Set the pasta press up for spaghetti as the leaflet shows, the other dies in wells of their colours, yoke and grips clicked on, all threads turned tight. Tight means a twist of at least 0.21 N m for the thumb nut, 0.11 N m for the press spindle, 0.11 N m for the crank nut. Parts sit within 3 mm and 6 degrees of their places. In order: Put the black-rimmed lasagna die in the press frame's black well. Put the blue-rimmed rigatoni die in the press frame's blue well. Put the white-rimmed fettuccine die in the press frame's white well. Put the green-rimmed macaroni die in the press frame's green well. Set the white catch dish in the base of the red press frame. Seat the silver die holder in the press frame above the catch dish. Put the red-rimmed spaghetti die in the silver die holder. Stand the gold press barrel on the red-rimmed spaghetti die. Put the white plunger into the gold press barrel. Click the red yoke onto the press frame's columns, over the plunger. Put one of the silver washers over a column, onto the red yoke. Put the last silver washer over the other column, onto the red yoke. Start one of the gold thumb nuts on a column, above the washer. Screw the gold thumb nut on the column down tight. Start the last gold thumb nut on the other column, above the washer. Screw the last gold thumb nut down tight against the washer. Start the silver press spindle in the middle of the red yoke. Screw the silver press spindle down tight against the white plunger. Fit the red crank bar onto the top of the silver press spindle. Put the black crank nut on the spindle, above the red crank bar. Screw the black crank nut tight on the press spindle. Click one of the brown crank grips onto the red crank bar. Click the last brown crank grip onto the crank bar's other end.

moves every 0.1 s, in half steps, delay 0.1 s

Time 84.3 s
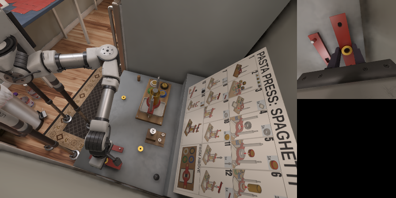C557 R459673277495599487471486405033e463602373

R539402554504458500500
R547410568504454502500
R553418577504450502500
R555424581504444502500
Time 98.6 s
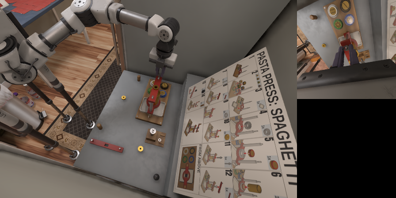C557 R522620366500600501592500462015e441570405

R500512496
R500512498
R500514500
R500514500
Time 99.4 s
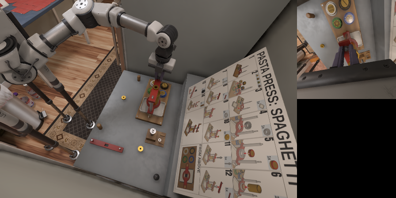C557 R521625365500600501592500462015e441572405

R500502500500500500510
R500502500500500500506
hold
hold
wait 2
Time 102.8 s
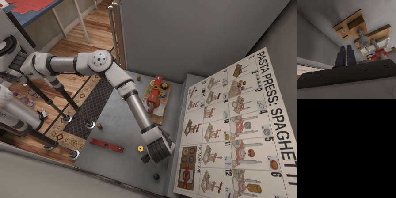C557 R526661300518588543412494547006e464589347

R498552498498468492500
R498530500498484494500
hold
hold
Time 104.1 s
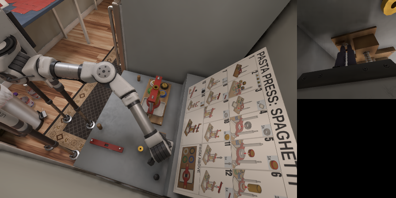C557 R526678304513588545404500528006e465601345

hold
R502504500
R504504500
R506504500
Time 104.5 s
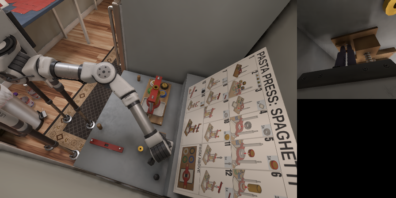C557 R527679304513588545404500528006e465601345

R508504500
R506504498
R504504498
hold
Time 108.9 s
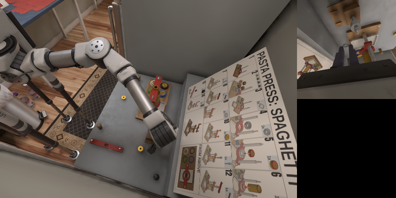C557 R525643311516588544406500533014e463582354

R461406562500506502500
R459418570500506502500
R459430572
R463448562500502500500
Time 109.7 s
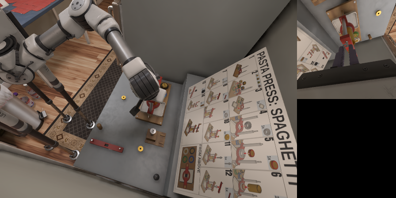C557 R512617333518588543408500538014e450560381

R500500500
R500500504
R504506516
R508512528
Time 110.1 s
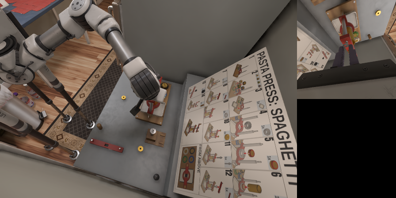C557 R512618333518588543408500538014e450560381

R508512524
R506510514
R502512504
R500514500
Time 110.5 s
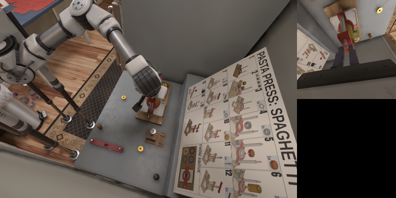C557 R513620338518588544408500538014e449561384

R500516500
R500516500
R500514500
R500512500
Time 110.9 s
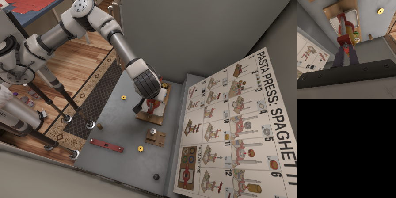C557 R513624337518588543408500538014e450562384

hold
hold
hold
R500500500500502500507
hold
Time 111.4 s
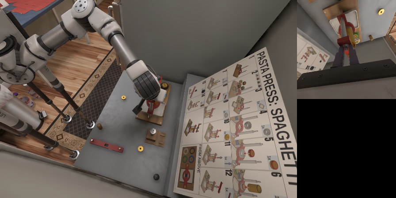C557 R513625337518588543408500538014e450563384

hold
hold
hold
hold
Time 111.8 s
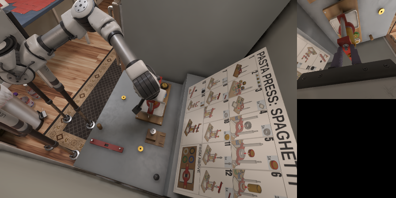C557 R513625337518588543408500539021e450563384

R500494496
R498480492498500500500
R492478476496504502500
R484490450494508506500
R479512424490514508500
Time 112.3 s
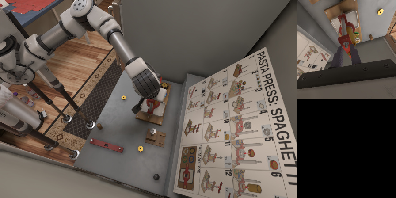C557 R512621335518589542408500540021e450562384

R475532408486520512500
R473550402484524514518
R473564406482526514500
R473574414480526516500
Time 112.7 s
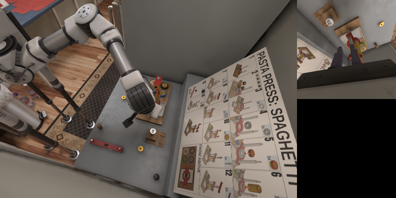C557 R507627316516594531415497552021e454567377

R475582422480528516500
R479590430480528516500
R481596440480526514500
R484600454482524514500
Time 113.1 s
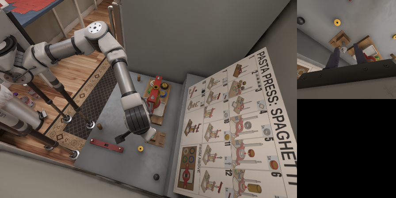C557 R502645299509599514428496569039e460579372

R486600468484522512500e512576500
R490588480488516508500e508564500
R496566490492510506500e502548506
R498540496494506504500
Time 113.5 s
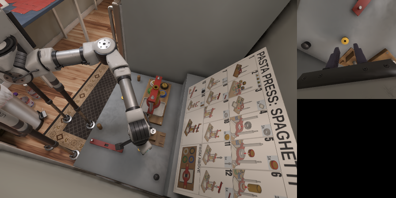C557 R499666291501600503440499580039e463594372

R500518500
hold
hold
R504516500
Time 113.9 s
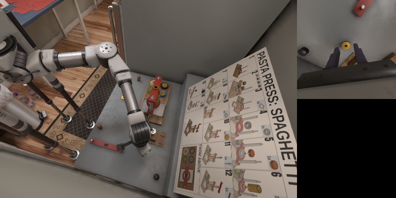C557 R499671291500600500442500582039e463598372

R508532502
R506536502
R504530500
R502524500
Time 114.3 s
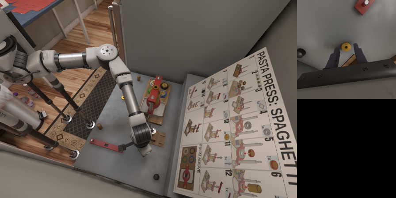C557 R500677291500600500442500581039e463601371

R500520500
R500512500
hold
hold
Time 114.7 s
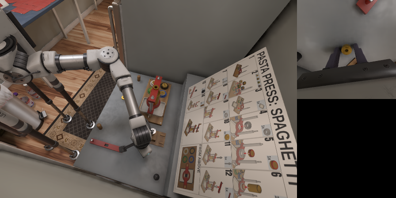C557 R500681291500600500442500581039e463603371

R498500500500500500472
hold
hold
hold
hold
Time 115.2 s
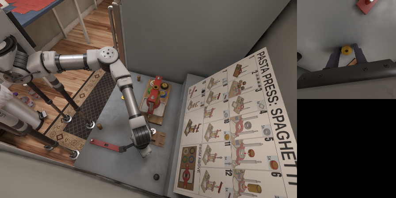C557 R500681291500600500442500581032e463603371

hold
hold
hold
R502480502500498500500
R504454508500494500500
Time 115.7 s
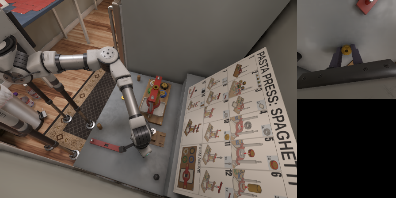C557 R500681291500600500442500581026e463603371

R506430520500488500500
R510416532500480500500
R514408542500472500500
R514402546500468500500
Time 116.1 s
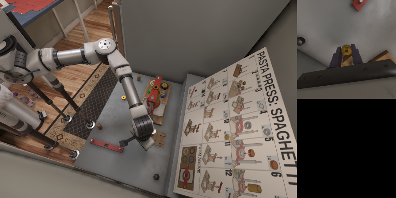C557 R502665296500600500433500574026e462596375

R516402550502464500500
R515404554502462500500
R517406556500462500500
R517408560500464500500
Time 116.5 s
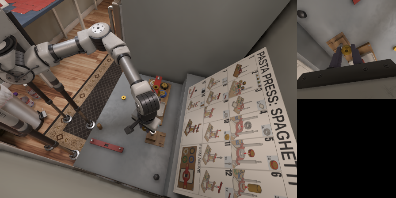C557 R505643308501600500415500553026e458584383

R519412566500464500500
R519418570500466502500
R519428570500470502500
R517442564502476500500
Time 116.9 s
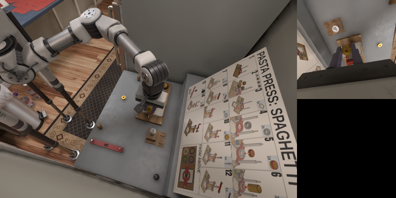C557 R509625322500600500404500529026e452574390

R514468552502484500500
R510490536500490500500e492502516
R506500518
R502500504
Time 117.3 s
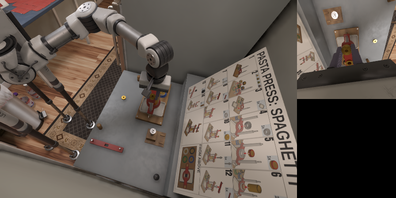C557 R512619332500600500402500518025e448571395

hold
hold
R502502510
R504506520
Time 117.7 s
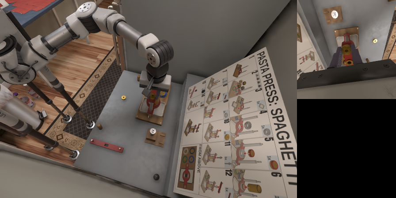C557 R512619332500600500402500518025e448571395

R504508518
R502508510
R500510502
R500512500
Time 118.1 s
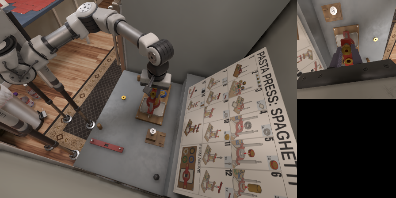C557 R512620336500600500402500518025e447572397

R500512500
R500512500
R500510500
R500508500
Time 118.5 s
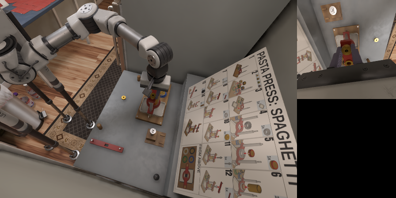C557 R512623335500600500402500518025e447573397

hold
hold
R500500500
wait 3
R500502500500520500500
R500504500500544500500
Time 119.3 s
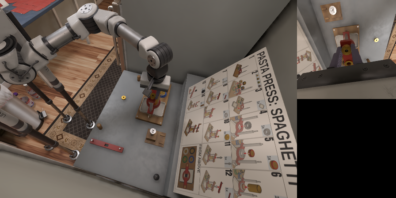C557 R512623336500600500402500518025e447573397

R500504500500568500500
R498504500500586500500
R498504500500600500500
R498504500500608500500
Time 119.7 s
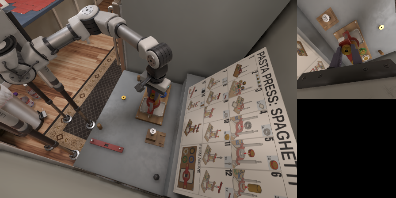C557 R512623336500600500421500561025e448575398

R500504500500612500500
R500504500500612500500
R500504500500612500500
R500504500500612500500
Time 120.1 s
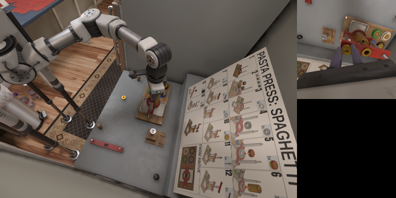C557 R512623336501600500490500600025e449579399

R500504500500612500500e504524504
R500504500500612500500
R500504500500612500500
R500504500500612500500
